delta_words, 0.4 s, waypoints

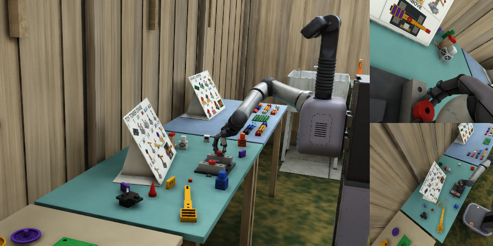R 179 594 1824, 0 100 0, -58 0 81, 26, tips 12 18 104, 20 57 106, 5 57 105, -9 36 47. Base. Camera 651, 1 25 97, 100 -4 0

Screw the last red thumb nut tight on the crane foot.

R left 2 up 3 ccw 49 open 21t500491501i500513500m500513500r501498507 B500500500
